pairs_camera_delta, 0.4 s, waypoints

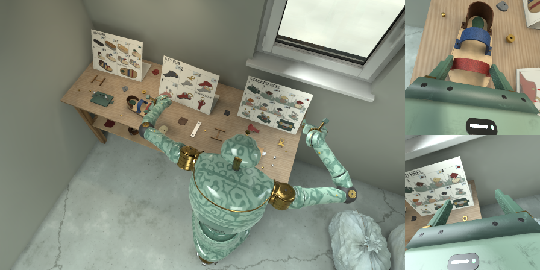R 619 -56 1463, 33 -38 86, 92 34 -20, 99. L -371 -196 1842, -62 7 78, 47 -77 44, 85. Base. Camera 1589, -1 -48 -88

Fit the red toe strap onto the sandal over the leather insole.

R: position x=+0 y=+0 z=+0 | L: position x=-3 y=+4 z=+12 rotation rx=+0.2 ry=+0.1 rz=+0.3 grip=-10 | base forward=+0 left=+0 turn_left=+0.0
